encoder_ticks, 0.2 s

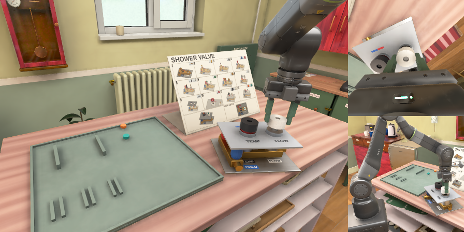R joints -1 35 89 0 55 12, 539 -57 132, 0 0 -100, -19 -98 0, 50. Torso joints 491. Base. Camera -36 252 418, 89 1 -45, 3 -100 3
2037,2452,3064,2050,2675,2182,50,491,0,0,2048

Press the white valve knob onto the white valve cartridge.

2038,2466,3069,2049,2656,2181,40,491,0,0,2048
